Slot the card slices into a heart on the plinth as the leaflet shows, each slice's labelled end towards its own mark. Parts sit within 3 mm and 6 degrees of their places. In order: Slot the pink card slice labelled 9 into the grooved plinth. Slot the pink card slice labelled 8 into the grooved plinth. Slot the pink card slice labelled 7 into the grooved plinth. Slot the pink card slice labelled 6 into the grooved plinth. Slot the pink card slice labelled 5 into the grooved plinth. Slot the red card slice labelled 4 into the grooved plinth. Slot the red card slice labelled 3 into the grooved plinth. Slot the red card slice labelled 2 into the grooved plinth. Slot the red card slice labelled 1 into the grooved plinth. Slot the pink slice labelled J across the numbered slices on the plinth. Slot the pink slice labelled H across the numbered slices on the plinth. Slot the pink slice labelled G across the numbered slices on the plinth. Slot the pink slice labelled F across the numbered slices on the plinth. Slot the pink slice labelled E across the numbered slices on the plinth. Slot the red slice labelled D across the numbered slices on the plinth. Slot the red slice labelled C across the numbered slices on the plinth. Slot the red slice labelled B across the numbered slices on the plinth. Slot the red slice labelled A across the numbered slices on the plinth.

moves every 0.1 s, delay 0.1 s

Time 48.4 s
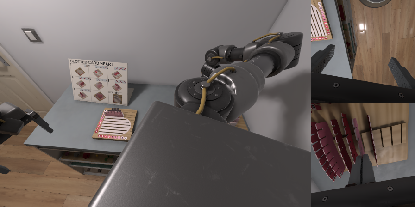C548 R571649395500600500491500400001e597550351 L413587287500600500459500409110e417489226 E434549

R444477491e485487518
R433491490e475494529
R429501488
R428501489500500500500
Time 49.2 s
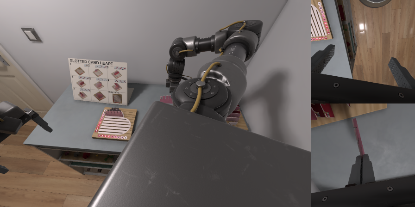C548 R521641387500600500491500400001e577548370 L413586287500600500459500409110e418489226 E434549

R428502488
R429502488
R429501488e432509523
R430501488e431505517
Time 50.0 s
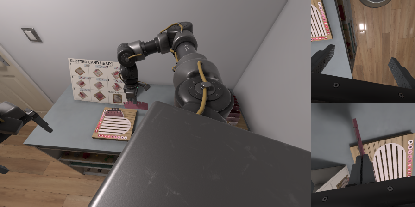C548 R465643378500600499491499400001e525555388 L413586287500600500459500409110e418489226 E434549

R433500489e433494490
R439500489e439499488
R451501491e451500488
R464501494e465498489
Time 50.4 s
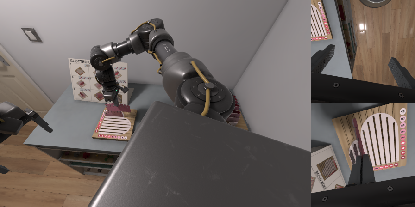C548 R440643374500600499491499400001e498552385 L413586287500600500459500409110e418489226 E434549

R481500497e481497494
hold
hold
hold
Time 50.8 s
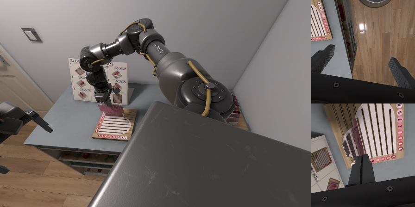C548 R433644372500600499491499400001e488551382 L413586287500600500458500409110e418489226 E434549

hold
R500509500
R499519500500500499500
R500529500500500497500
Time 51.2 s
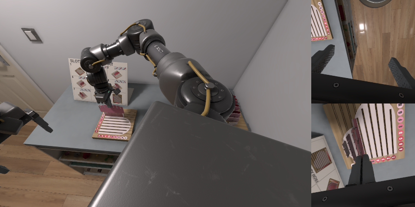C548 R433646373500600499491499400001e488552382 L413586287500600500458500409110e417489226 E434549

R500533500500500497500
R501531500
R501524500
R500513500
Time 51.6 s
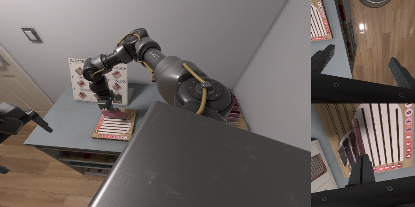C548 R433658373503600499491500400001e484559380 L413586287500600500459500409110e418489226 E434549

hold
R500500499500500500500
hold
hold
hold
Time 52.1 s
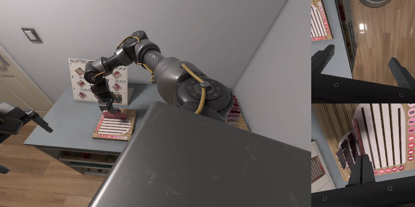C548 R433660372503600499491500400001e483561379 L413586287500600500459500409110e417489226 E434549

hold
R499501500
R499504500
R499505500
R499505500
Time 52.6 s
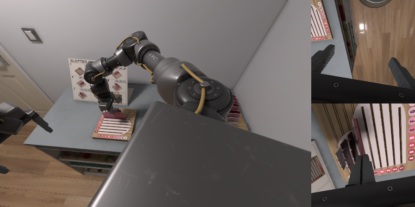C548 R433661373503600499491499400001e483561379 L413586287500600500459500409110e417489226 E434549

R498503500
R498502500
R498503499500500501500
R499505499500500503500
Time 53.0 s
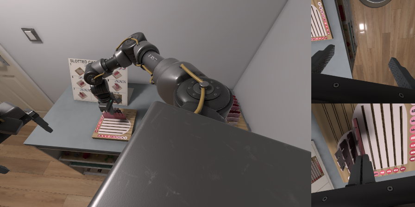C548 R432662373504600499491499400001e482562379 L413586287500600500458500409110e417489226 E434549

R499506500
R500506500500500503500
R500505500500500503510
R499503500500500502507
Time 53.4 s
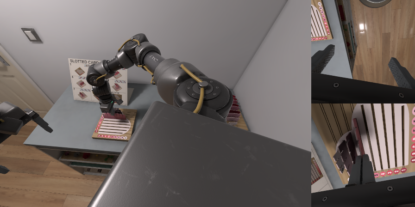C548 R433664373501600499491499400001e483564379 L413586287500600500458500409110e417489226 E434549

hold
hold
hold
hold
hold
